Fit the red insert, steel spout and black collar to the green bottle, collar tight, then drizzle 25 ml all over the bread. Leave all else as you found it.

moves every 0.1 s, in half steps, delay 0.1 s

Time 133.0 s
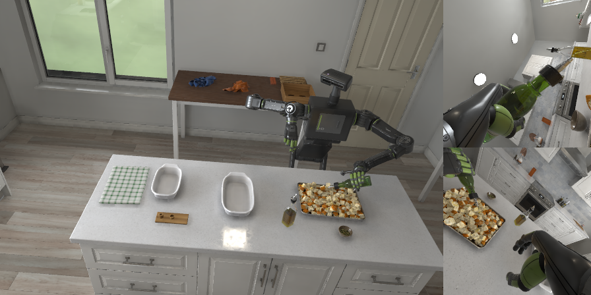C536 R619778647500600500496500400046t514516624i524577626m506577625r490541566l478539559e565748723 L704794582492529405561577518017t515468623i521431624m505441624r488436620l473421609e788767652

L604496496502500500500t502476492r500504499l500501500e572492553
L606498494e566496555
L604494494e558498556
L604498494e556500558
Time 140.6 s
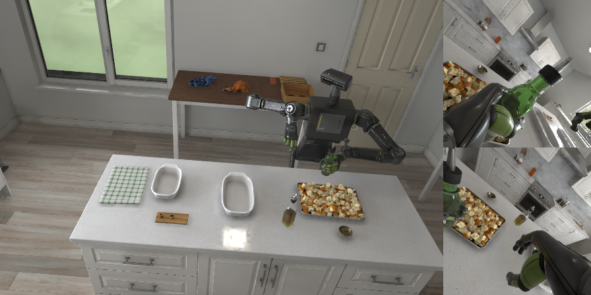C536 R619778647500600500496500400046t514516624i524577626m506577625r490541566l478539559e565748723 L666795632401509487487503599016t515467622i521431624m505441624r488436621l473421609e785790654

L504496504
hold
hold
hold
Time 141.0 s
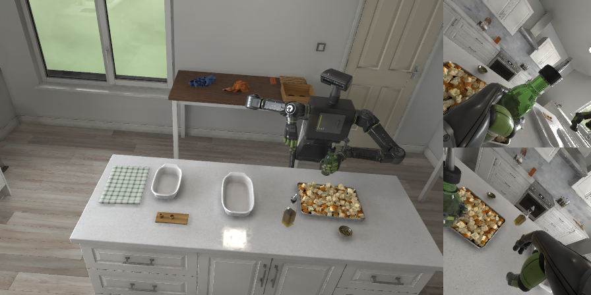C536 R619778647500600500496500400046t514516624i524577626m506577625r490541566l478539559e565748723 L667795632401509487487503599016t515467622i521431624m505441624r488436621l473421609e785790654

L524496493
L547498482
L573498469
L590498460t502477492i500509498
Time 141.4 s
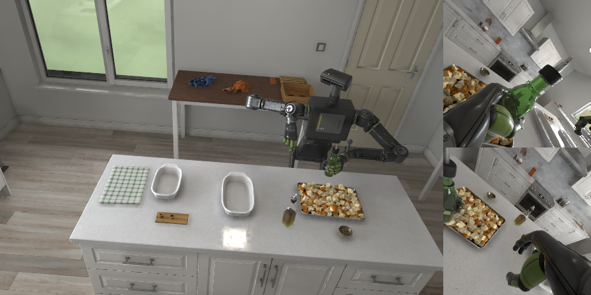C536 R619778647500600500496500400046t514516624i524577626m506577625r490541566l478539559e565748723 L673795629401509487487503599016t515467622i521431624m505441624r488436621l473421609e790789656

L600498456e585470561
L602500456e577472565
L600498456500500500500e565478565
L600500456e557484566
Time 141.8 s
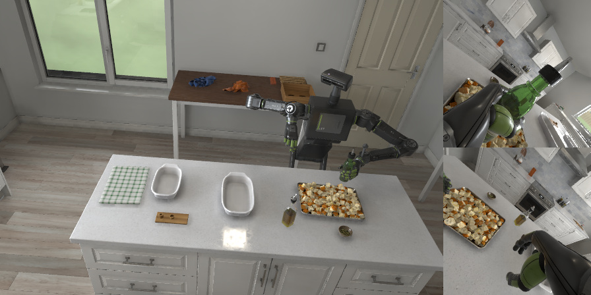C536 R619778647500600500496500400046t514516624i524577626m506577625r490541566l478539559e565748723 L694795619401509487487503599016t515467622i521431624m505441624r488436621l473421609e807783669

L598504456500496500500e547498564
L598514458498492500500e536510561
L595528462496482502500e524516549
L589542464496474504500e516518537
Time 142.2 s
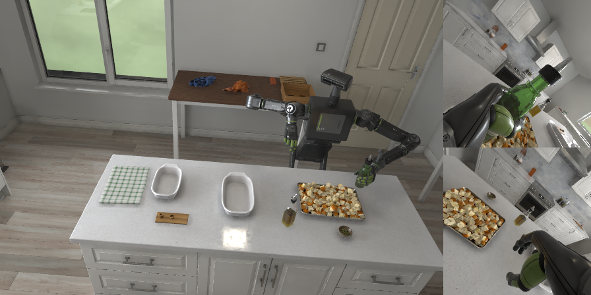C536 R619778647500600500496500400046t514516624i524577626m506577625r490541566l478539559e565748723 L715798609402508482483504598016t515467622i521431624m505441624r488436621l473421609e818783683

L581554467496472506500e507522526
L573560471496474504500
L559558476498482502500
L545550482
